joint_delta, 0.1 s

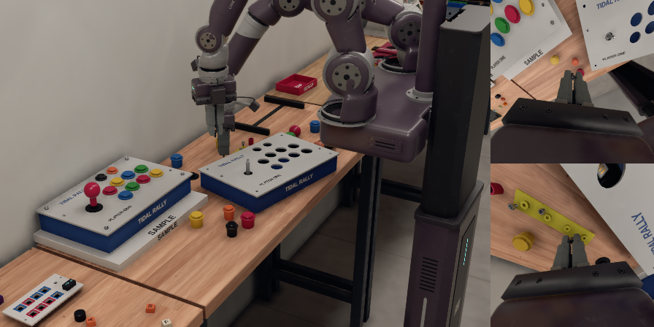R joints -28 63 13 72 0 32 -15, 487 36 42, 1 1 -100, -67 74 0, 8. L joints 18 13 16 122 1 29 119, 351 284 230, 0 -1 -100, -68 -74 0, 8. Torso joints 834. Base. Camera -485 1558 893, 46 -77 -44, -86 -51 -1

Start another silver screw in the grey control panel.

R508452508541499503421492 L500500500500500500500492 B500500500
